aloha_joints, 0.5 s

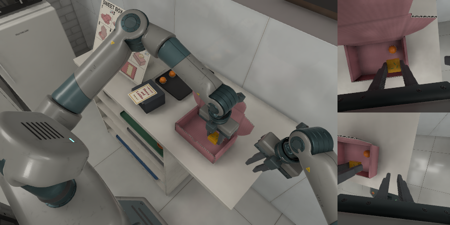R joints 98 56 -82 112 -73 89 -121, 541 -252 112, 0 26 -97, -1 -97 -26, 22. L joints 116 4 -106 100 -75 74 -89, 543 -86 94, 15 0 -99, 0 -100 0, 39. Torso joints 557. Camera 128 -266 819, 41 43 -80, 72 -69 0
[2.025, 0.077, -1.842, 1.743, -1.309, 1.289, -1.558, 0.31, 1.704, 0.979, -1.433, 1.962, -1.270, 1.547, -2.118, 0.17, 0.557]

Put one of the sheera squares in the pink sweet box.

[1.972, 0.068, -1.881, 1.765, -1.378, 1.242, -1.519, 0.29, 1.704, 0.979, -1.433, 1.961, -1.270, 1.547, -2.120, 0.17, 0.557]
